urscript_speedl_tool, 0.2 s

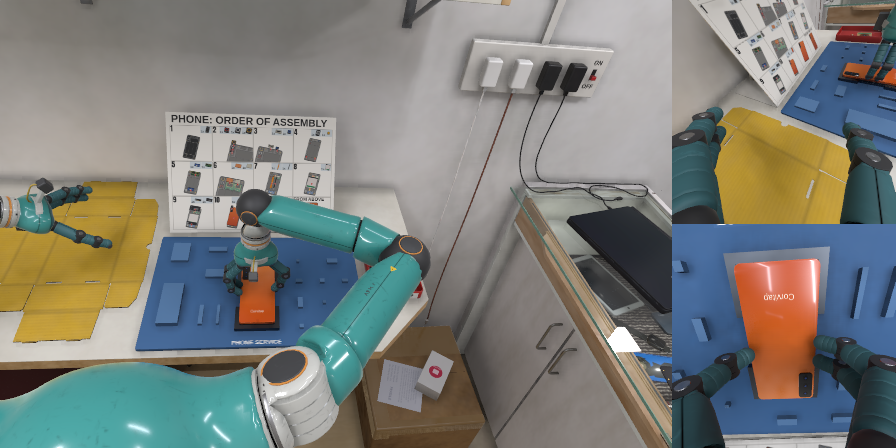R -92 813 697, 1 100 1, -99 1 -10, 61, tips 0 -40 139, 12 38 139, -12 38 140. L -443 694 758, 65 50 57, 56 18 -81, 126, tips 0 75 145, 12 -74 147, -12 -74 147. Base. Camera 849, 7 65 75, 99 -11 0

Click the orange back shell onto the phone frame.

speedl(in_tool([0.000, 0.000, -0.025, 0.00, 0.00, 0.00]), a=5) # right
rq_move(119) # right
set_thumb([0.000, -0.013, 0.016]) # right
set_index([0.000, 0.015, 0.021]) # right
set_middle([0.000, 0.015, 0.021]) # right
speedl(in_tool([0.000, 0.000, 0.000, 0.00, 0.00, 0.00]), a=5) # left
rq_move(0) # left
set_thumb([0.000, 0.000, 0.000]) # left
set_index([0.000, 0.000, 0.000]) # left
set_middle([0.000, 0.000, 0.000]) # left
set_base([0.000, 0.000, 0.00])
